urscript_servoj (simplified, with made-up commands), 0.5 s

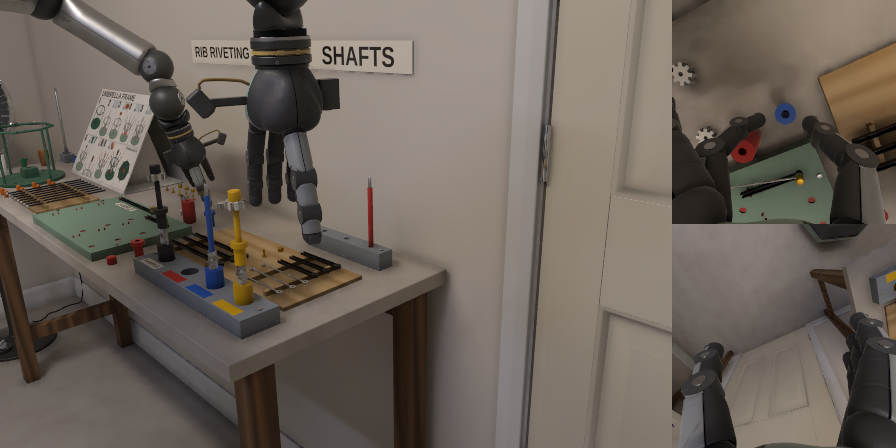R joints -39 133 22 112 -54 21 52, 483 -372 274, 0 0 -100, 0 100 0, 126, tips 0 -75 145, 23 74 147, 0 74 147, -23 74 147. L joints 91 73 -125 103 -42 -14 -161, 489 448 76, 27 1 -96, -10 -99 -4, 38, tips 0 29 145, 23 -102 129, 0 -27 147, -23 -103 129. Torso joints 834. Base. Camera 325 -989 465, 30 90 -32, 94 -33 -4
right: servoj([-0.6806, 2.3260, 0.3859, 1.9541, -0.9508, 0.3627, 0.9035])
right: rq_move(0)
right: set_thumb([0.000, -0.075, 0.145])
right: set_index([0.023, 0.074, 0.147])
right: set_middle([0.000, 0.074, 0.147])
right: set_ring([-0.023, 0.074, 0.147])
left: servoj([1.5920, 1.2725, -2.1863, 1.7941, -0.7365, -0.2513, -2.8058])
left: rq_move(178)
left: set_thumb([0.000, 0.029, 0.145])
left: set_index([0.023, -0.102, 0.129])
left: set_middle([0.000, -0.027, 0.147])
left: set_ring([-0.023, -0.103, 0.129])
set_torso([0.834])
set_base([0.000, 0.000, 0.0000])

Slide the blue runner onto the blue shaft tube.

left: servoj([1.5910, 1.2673, -2.1848, 1.7933, -0.7375, -0.2521, -2.8010])
left: set_index([0.023, -0.102, 0.130])
left: set_middle([0.000, -0.027, 0.146])
set_base([0.000, 0.000, -0.0002])
